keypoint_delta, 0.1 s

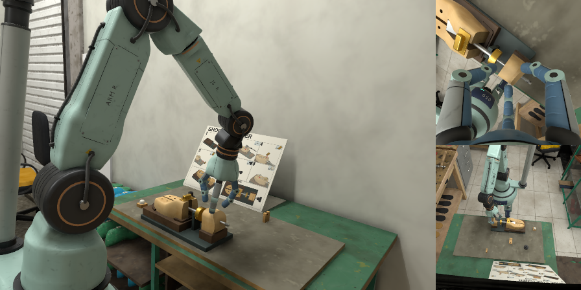R 8 336 840, -17 97 15, 78 23 -58, 48, tips 0 -31 147, 28 17 147, -28 16 147. Base. Camera 465, 1 20 98, 100 -5 0

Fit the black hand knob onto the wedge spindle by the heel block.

R488484530500503487510498522t500504498i496497499m504498499 B500500500
